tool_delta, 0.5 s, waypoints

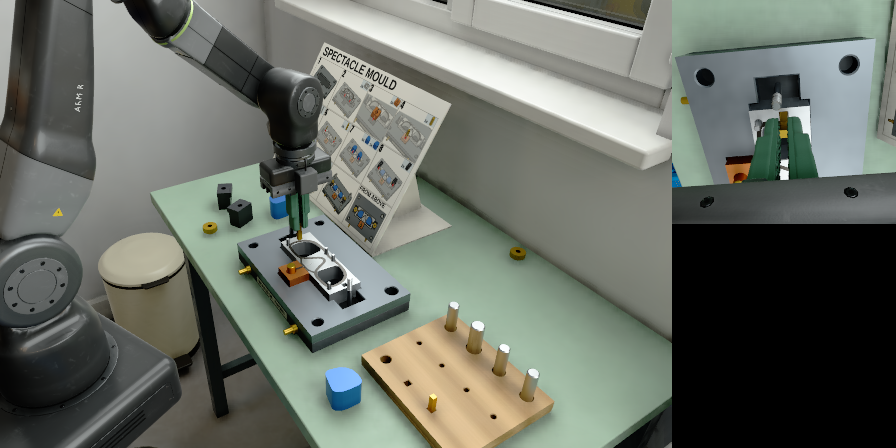R -65 535 806, 1 100 -1, 85 0 53, 6. Camera 611, 0 56 83, 100 0 0

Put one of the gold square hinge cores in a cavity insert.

R500500524500500500494
